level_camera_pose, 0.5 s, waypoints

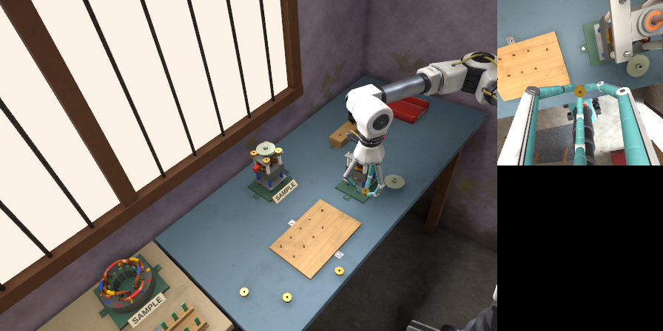R 237 879 767, 0 100 -1, 100 0 -1, 20, tips 0 -16 198, 14 8 199, -14 8 199. Base. Camera 1004, -10 68 73, 99 15 0
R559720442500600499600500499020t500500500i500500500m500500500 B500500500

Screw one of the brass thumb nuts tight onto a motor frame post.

R572702469500600500596500472005t500507498i489494496m511494496
